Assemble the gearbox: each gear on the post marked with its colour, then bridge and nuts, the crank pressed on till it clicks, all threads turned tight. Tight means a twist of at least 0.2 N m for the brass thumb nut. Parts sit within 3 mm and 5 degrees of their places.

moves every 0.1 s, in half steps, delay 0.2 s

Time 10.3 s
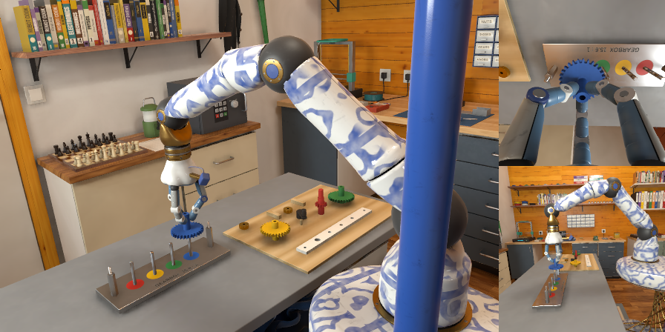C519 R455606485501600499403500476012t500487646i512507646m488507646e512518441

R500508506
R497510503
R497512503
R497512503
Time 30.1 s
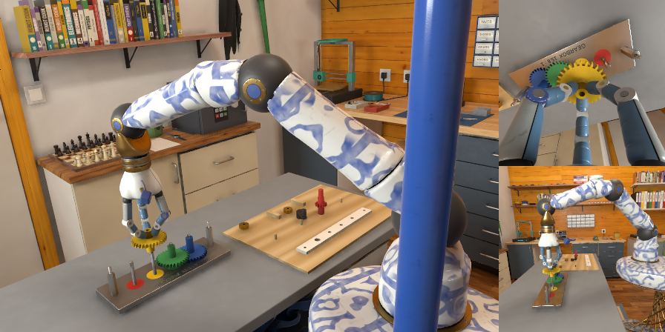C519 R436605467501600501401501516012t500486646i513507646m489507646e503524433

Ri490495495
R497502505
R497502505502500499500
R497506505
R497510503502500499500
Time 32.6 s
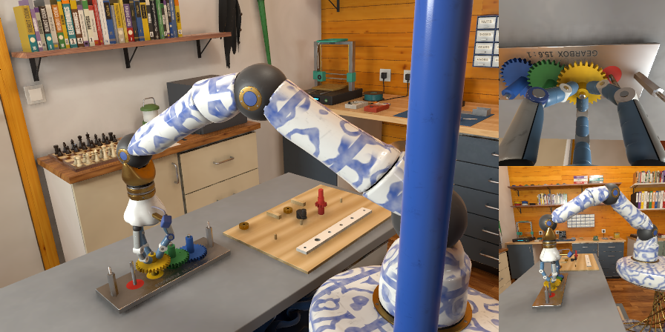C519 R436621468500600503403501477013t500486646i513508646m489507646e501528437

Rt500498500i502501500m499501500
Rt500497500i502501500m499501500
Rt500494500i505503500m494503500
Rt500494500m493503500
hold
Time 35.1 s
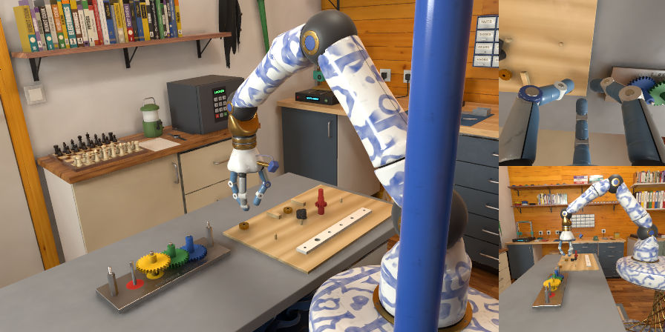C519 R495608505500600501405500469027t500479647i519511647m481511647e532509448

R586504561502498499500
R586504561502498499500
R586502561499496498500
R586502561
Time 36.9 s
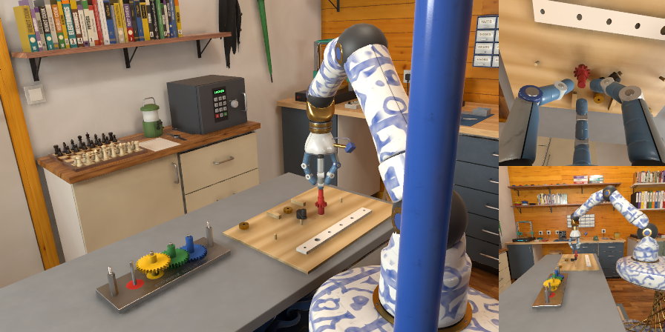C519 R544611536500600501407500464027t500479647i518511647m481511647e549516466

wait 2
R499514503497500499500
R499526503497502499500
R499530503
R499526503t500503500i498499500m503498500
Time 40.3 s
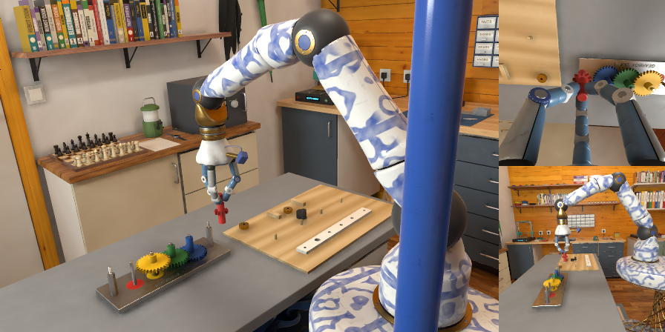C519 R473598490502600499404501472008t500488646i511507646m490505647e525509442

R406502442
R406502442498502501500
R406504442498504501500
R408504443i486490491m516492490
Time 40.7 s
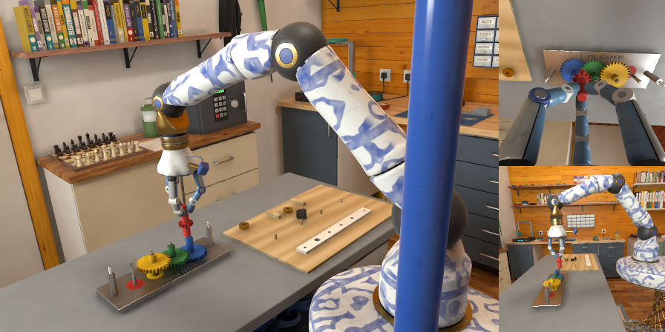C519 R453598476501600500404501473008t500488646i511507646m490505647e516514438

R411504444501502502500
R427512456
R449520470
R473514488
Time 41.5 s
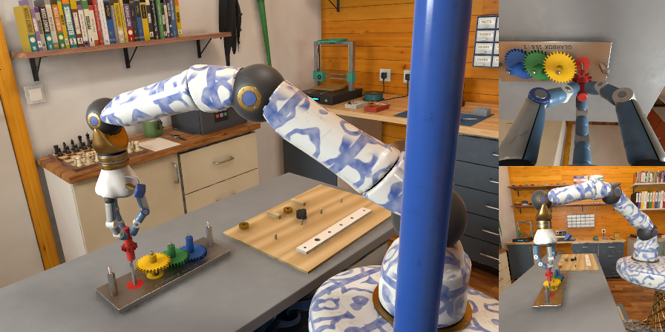C519 R427601459501600500403501476008t500488646i511506646m490506646e499528434

hold
R495502504
hold
R494502502
hold
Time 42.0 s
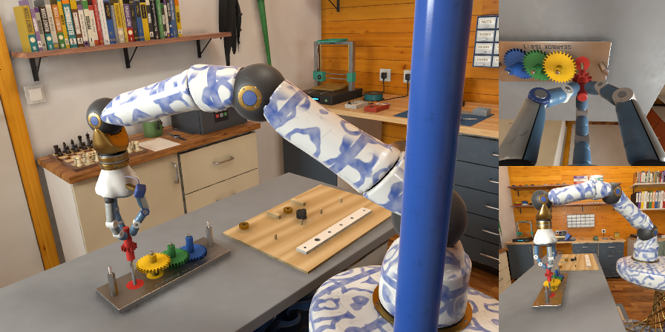C519 R427601459501600500403500476008t500488646i511506646m490506646e500528434

hold
R497502503
hold
R495506504499498498500
R495508504499496498500
R495510504500494500500
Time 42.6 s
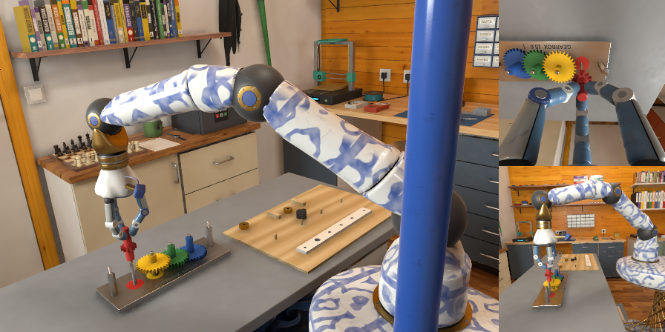C519 R427601459501600500403501476008t500488646i511506646m490506646e499528434

R497510503i486490491m515491490
R497510503500496500500
R497510503
R497510503500496500500
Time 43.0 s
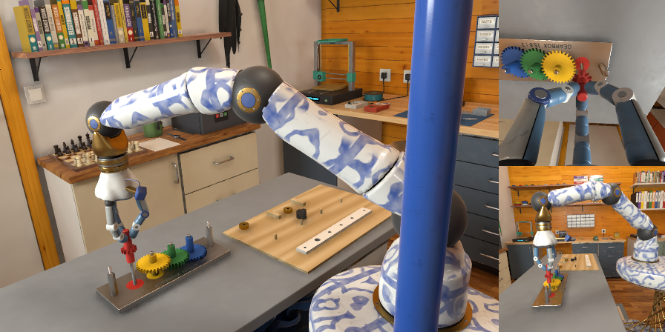C519 R427602459501600500404501472008t500488646i511506646m490505646e499529434

R495508504
hold
hold
hold
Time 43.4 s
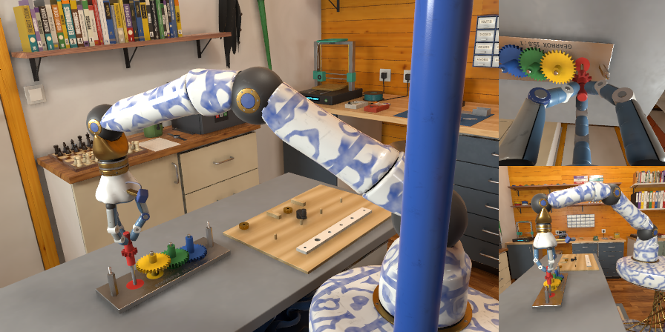C519 R426604459501600500405501470008t500488646i511506646m490505646e499529434

R497524503e507478477
R497546503
R496554501
R499550503
R497536503
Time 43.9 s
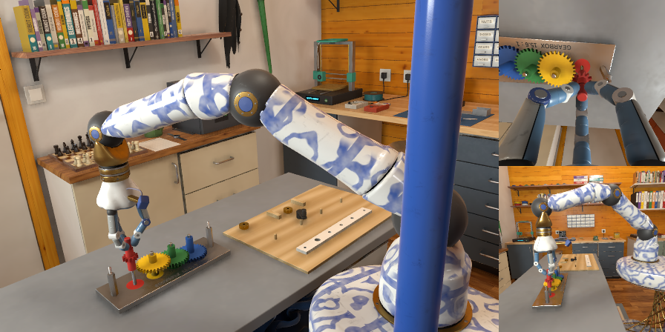C519 R426608459501600500405501470008t500488646i511506646m490505646e498530434

R497522503t500510495i489492494m511493494
R497512503t500503498i496497498m504498498
R497508503t500499500i501500500m499500500
Rt500499500i501501500m499501500
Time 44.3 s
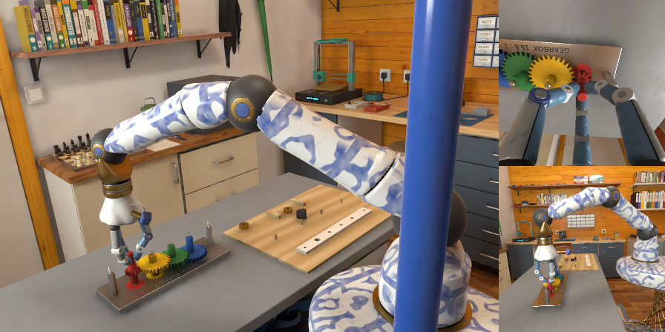C519 R427616459501600500405501470009t500488646i512506646m490505646e496533434

Rt500498500i501501500m499501500
Rt500498500i502501500m498501500
Rt500495499i505503499m494503499
Rt500494500i506503500m494504500
Ri504502500m495503500
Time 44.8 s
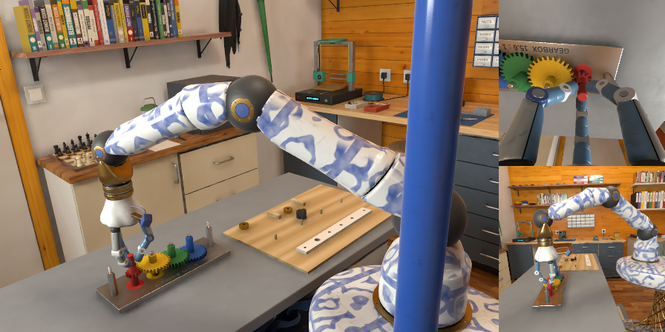C519 R427617459501600500405501470014t500485647i514508647m488507647e496533434

Rt500497501i502501501
Rt500490503i508505503m491505503
Rt500474505i524514505m475514505
Rt500456504i541524503m458524503
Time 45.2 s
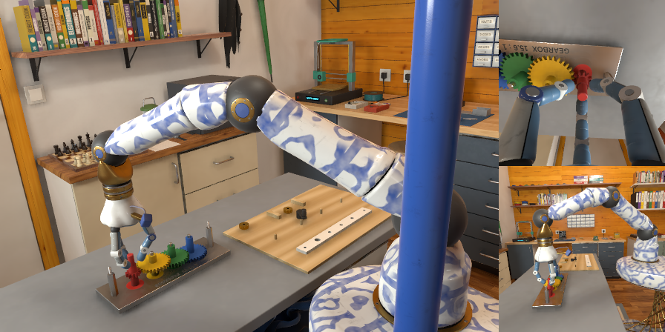C519 R427617459501600500405501470026t500479647i519510647m482510647e496533434

Rt500453498i543525497m456525497
Rt500465495i531518495m469518495
Rm484509495
Rt500492497
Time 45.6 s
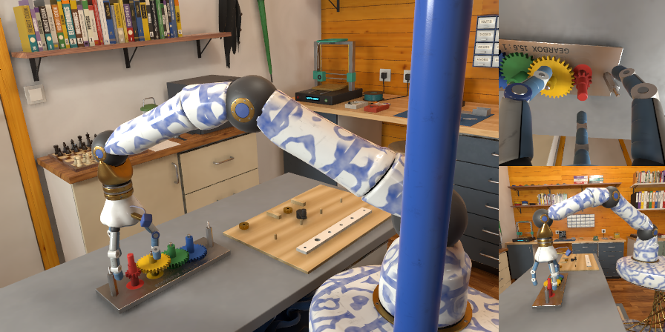C519 R427617459501600500405501470112t500437652i555532652m445532652e496533434

Rt500497499i502501499
Rt500499499
R499498503t500506500i498499499m502499500
R509484508499504498500t500513500i493496500m508496500
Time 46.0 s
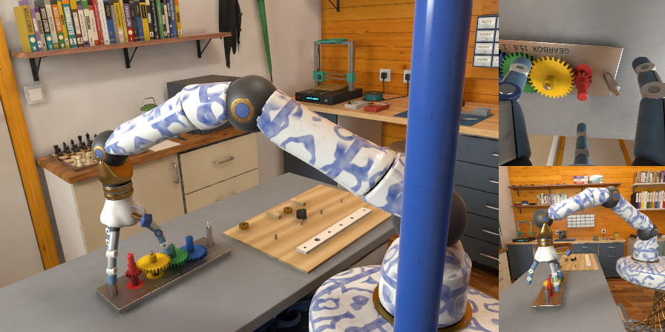C519 R427617459501600500405501470142t500418647i571541647m429541647e496533434

R523470514499510498500t500512500i490495500m510494500
R551472528500518500500t500509500i490495500m509495500
R577482538500522500500t500506500i491495500m509495500
R592492544499522498500t500505500i491495500m509495500
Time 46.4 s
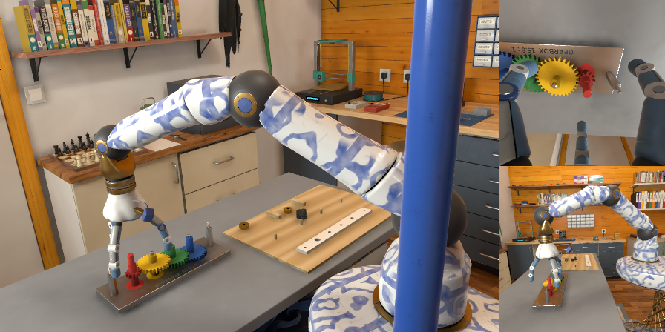C519 R429613460501600500404501473130t500429647i564537647m436537647e499529434

R594500546499524496500t500505500i491495500m509495500
R594502546499524496500t500505500i491495500m509495500
R596502545499522498500t500506500i491495500m509495500
R597502547499522498500t500507500i491494500m509495500
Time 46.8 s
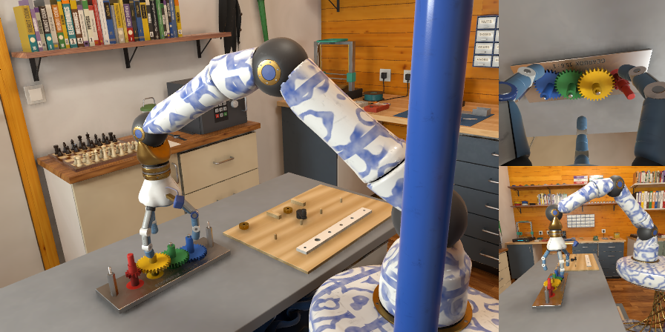C519 R448611469501600500400501490108t500437647i553531647m447531647e510517436

R595502547499524496500t500508499i490494499m509495499
R594502546499524496500t500508500i490494496m510494496
R596502545499524498500t500508500i490494491m510494492
R597502547499524498500t500508500i495497494m506496494
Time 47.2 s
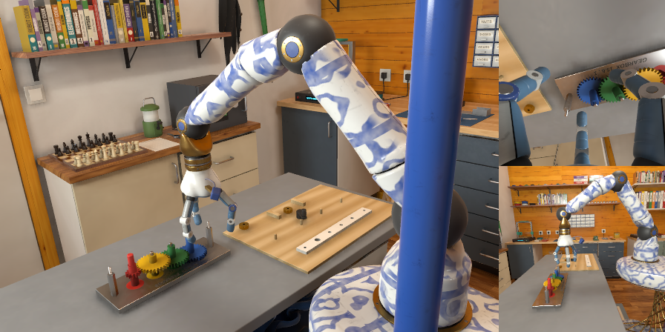C519 R470611478502600499400502508086t500445647i542524647m457525647e521510437

R595502547499524496500t500511495i496498494m504498494
R594502546499522496500t500512490i498499496m503498495
R597502547499522498500t500507496i497498498m503498498
R597502547499524498500t500503501i493496496m507496496e543476484
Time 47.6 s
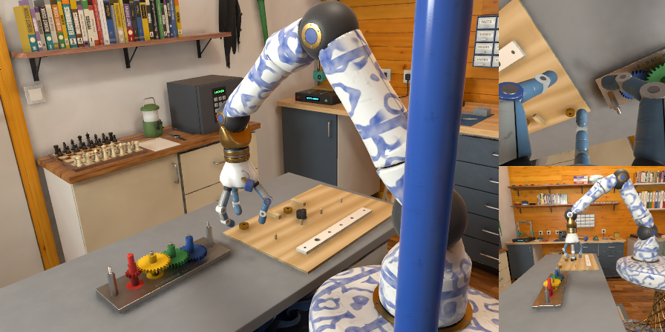C519 R491611487502600498403502526063t500456646i532519639m467519639e530505439

R594504546501524497500t500500499i500500499m500500499
R594508544501522496500t500503497i500500499m500500499
R594510546501522496500t500505497i497498499m504498499
R592516544499524498500t500501497i502501501m498501501
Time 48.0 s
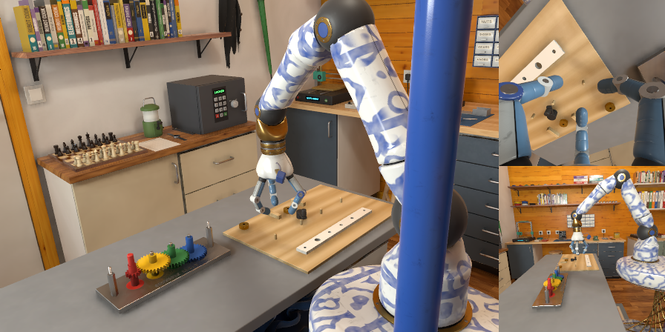C519 R513611496502600498409503542050t500463641i527516635m473516635e537503441

R587522542499522498500
R580532540501520497500
R573542538501520497500
R562554531501520497500
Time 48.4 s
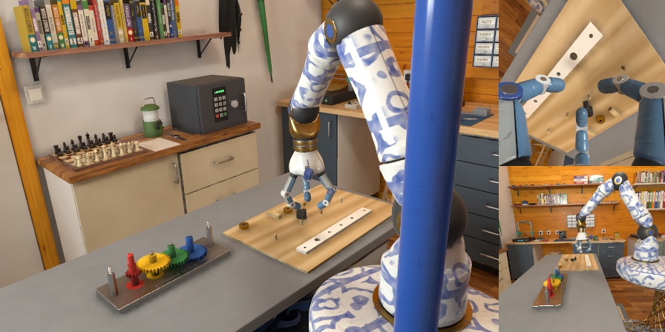C519 R533614505503600497418504557051t500466637i529516636m471516636e541504447

R548564525501518497500
R528562514501514497500
R511550509502510499500
R503528503500506500500
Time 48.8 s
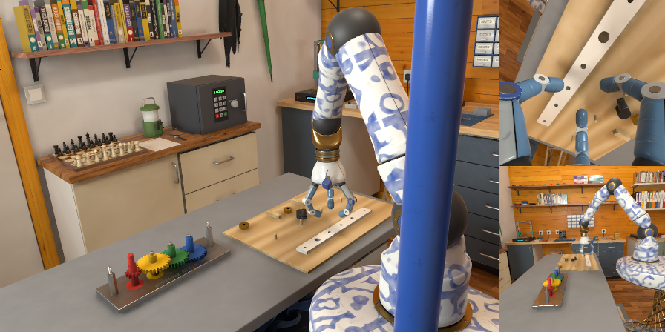C519 R547625511504600496427505568054t500465636i530517636m470517636e543510456

R501510502
hold
hold
hold
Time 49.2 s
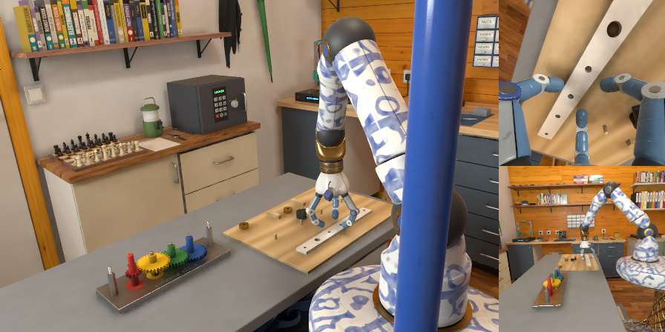C519 R548631511503600496431505572054t500465636i530517636m470517636e542513460

hold
R499504504
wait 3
R499512503
R499522503
R499524504497500499500
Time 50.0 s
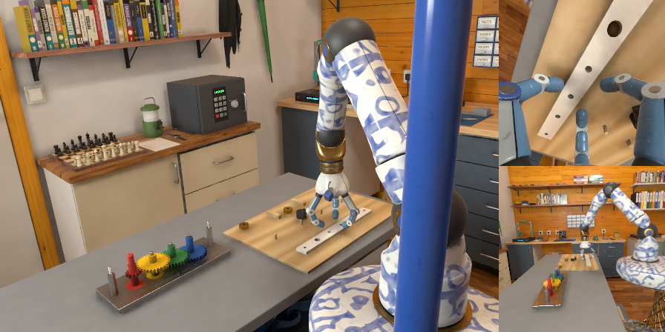C519 R548631511503600496431505572054t500465636i530517636m470517636e542513460

R499520504t500502498i498499497m502499497
R499516504t500505496i496498496m504498496
R499514503i495498498m505498498
R499514503t500499501i495498499m505498499
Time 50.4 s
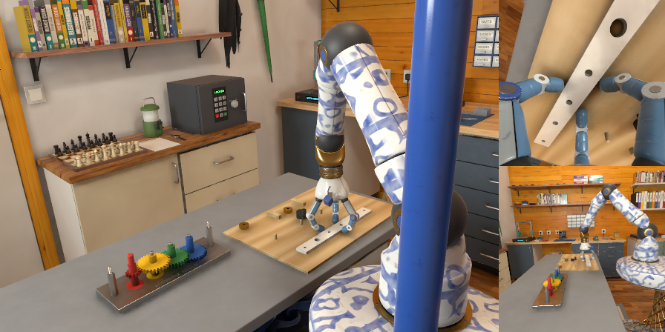C519 R548635511504600495431506572053t500466636i530517635m470517635e541515463

Rt500497502i495498500m505498500
R500512500
R500514500i496498500
Rt500502499i498499500m501500500
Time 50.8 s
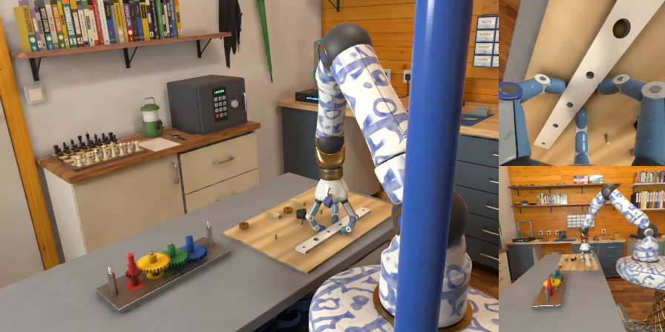C519 R548636512504600496431506572047t500467634i527515632m473515632e541516463

Rt500505498i495497498m505497498
Rt500508497i491495497m508495497
Rt500507497i491495497m509495497
R499506503t500507497i493495497
R497486503m506495497
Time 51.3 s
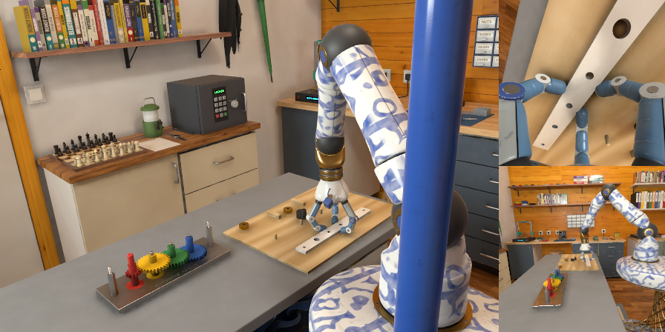C519 R548636511504600496431506572041t500469633i523514631m477514630e541516463

R492462501m505495498
R477438495i496495498e503450438
R461428489500500500500
R440434483
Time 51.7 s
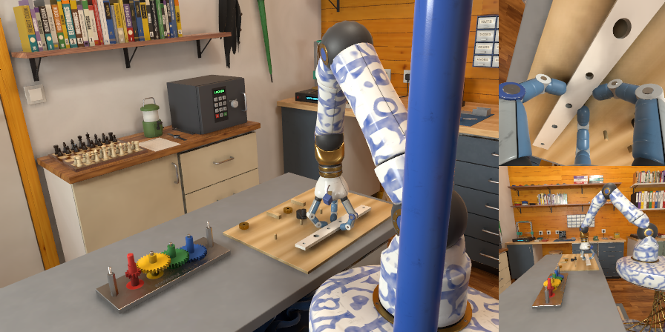C519 R548632511504600495430506572035t500469632i519513630m481513630e542514461

R428448479
R415460477
R407472473
R404482470
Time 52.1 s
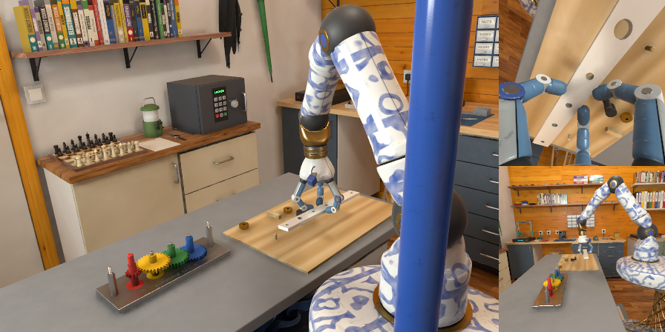C519 R536618507504600496431506572034t500469632i518513630m482513630e539507450

R402488470
R398492470
R397498468
R397500468
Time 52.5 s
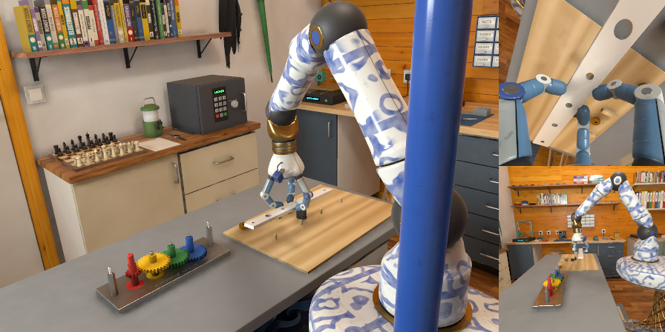C519 R516613500504600496431506572034t500470632i518513630m482513630e533506444

R395502468499500503500
R395502468t500507497i498494498m502495498
R395502468e470504465
R395504466
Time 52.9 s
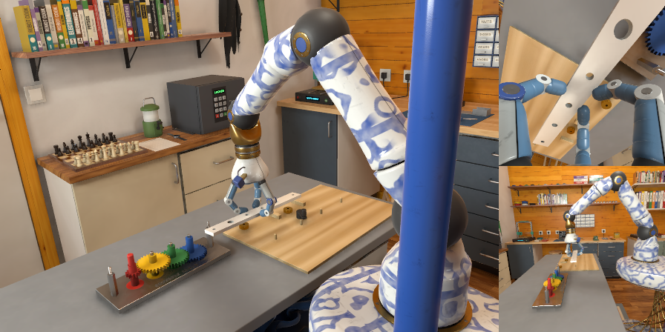C519 R493612493504600496431506572034t500470632i518513630m482513630e525509441

R395504466
R395502468
R395502468
R395502468
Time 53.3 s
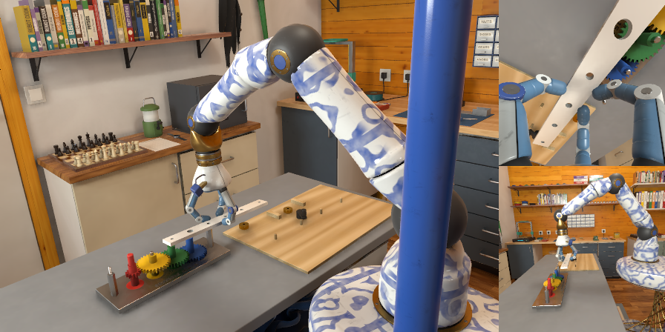C519 R471612485504600496431506572034t500470632i518513631m482513630e515515438

R397504468
R416510474
R438512484
R467510494
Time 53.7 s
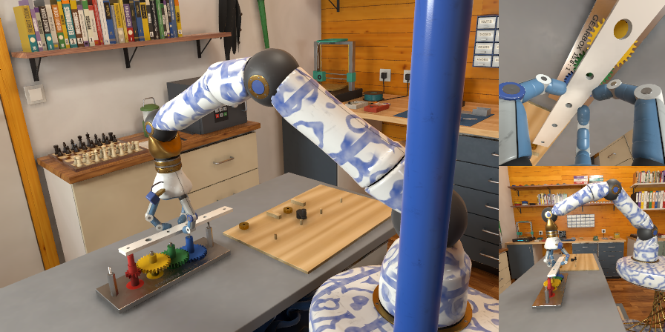C519 R449612478504600496431506572034t500470632i518513631m482513630e504524437

R487506500
Ri498493497m501494498
hold
hold
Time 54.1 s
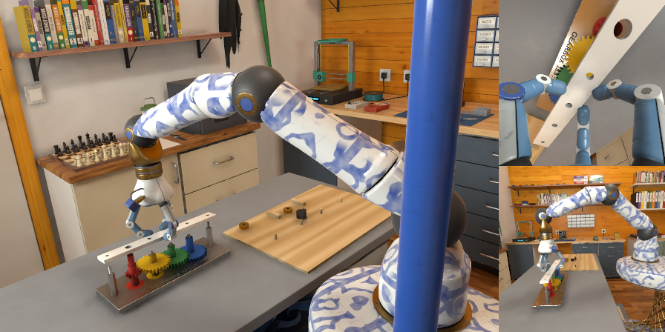C519 R441614475504600496431506572034t500470632i518513631m482513630e500529437

hold
hold
R495500504
hold
hold
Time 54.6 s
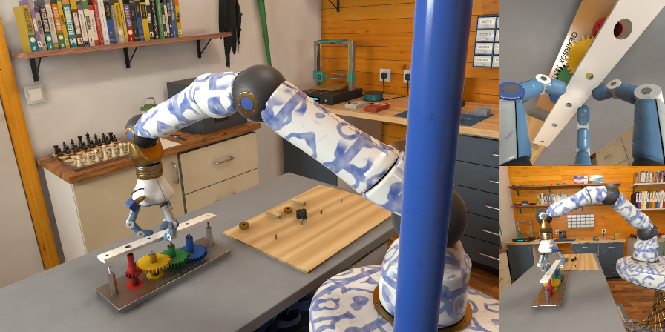C519 R441614475504600496431505572034t500469632i518513630m482513630e500529437

hold
R497506503503500501500
R497508503511498501500
R495510504513498500500
R497512503
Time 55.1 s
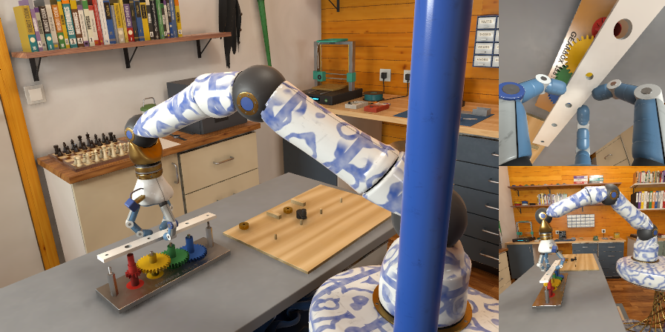C519 R440614475503600497431505572034t500469632i518513630m482513630e500529437

R497512503
R497512503
R497512503
R497512503
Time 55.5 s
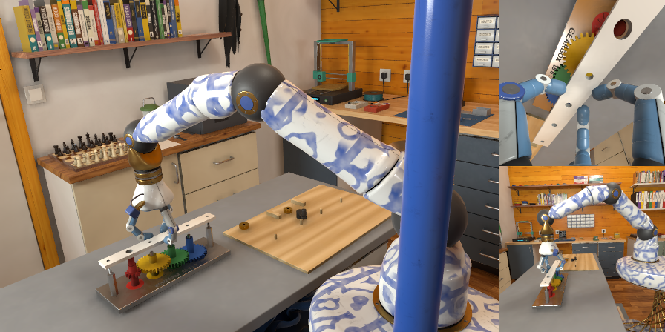C519 R440616475503600502430500571034t500469632i518513630m482513630e500528434

R497512503i499493497m500494498
R497514503
R497514503
R497512503
